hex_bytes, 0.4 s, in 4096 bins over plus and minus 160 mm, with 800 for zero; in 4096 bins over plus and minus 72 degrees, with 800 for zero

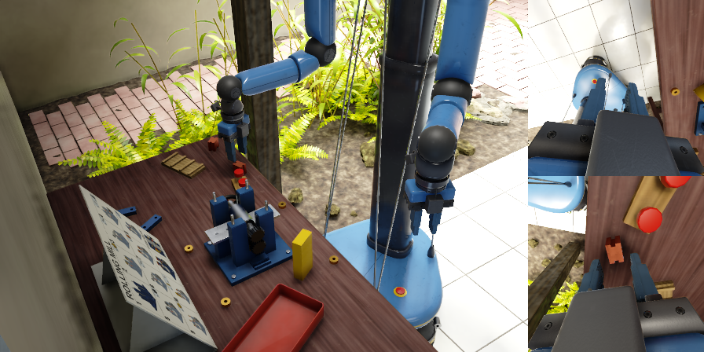R -146 901 1341, 0 100 -1, -63 0 -78, 41. L 306 814 872, 0 100 0, -100 0 -4, 30. Base. Camera 1778, -4 60 80, 100 7 0

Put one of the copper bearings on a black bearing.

80F7F499D80F7FF7F1918800800800800800800AE8800800800
